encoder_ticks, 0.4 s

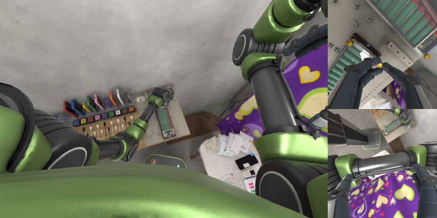R joints -3 76 130 -2 114 1, 270 -206 1622, 0 0 -100, 100 0 0, 126, tips 0 -75 146, 12 74 147, -12 74 147. L joints -18 6 80 9 -45 166, 545 61 917, 2 -1 -100, 89 -46 3, 0, tips 0 7 145, 12 -11 147, -12 -5 146. Torso joints 832. Base. Head 10 66. Camera 93 10 1814, 40 7 -91, 17 -99 0
2012,2917,3523,2022,3345,2065,126,0,-75,146,12,74,147,-12,74,147,1848,2114,2954,2152,1540,3935,0,0,7,145,12,-11,147,-12,-5,146,832,0,0,2048,2159,2797

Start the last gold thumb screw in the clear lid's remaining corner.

2011,2916,3522,2022,3348,2066,126,0,-75,146,12,74,147,-12,74,147,1855,2074,3004,2127,1537,3977,1,0,2,142,12,-6,145,-12,-2,145,832,0,0,2048,2157,2796
